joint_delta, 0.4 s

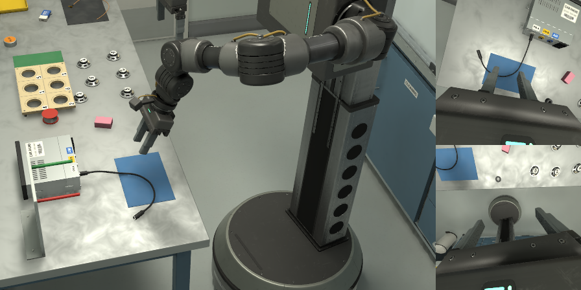R joints 118 26 -93 123 -84 26 -173, 427 -160 1169, 0 0 -100, 0 -100 0, 110. L joints 102 14 -115 92 -58 -12 162, 630 96 1009, 40 -8 -91, -11 -99 4, 40. Torso joints 806. Camera 1196 1416 2250, -39 -65 -65, -88 48 5

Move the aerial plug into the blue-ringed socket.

R498500499500501498500500 L389430506382600331396501 T502
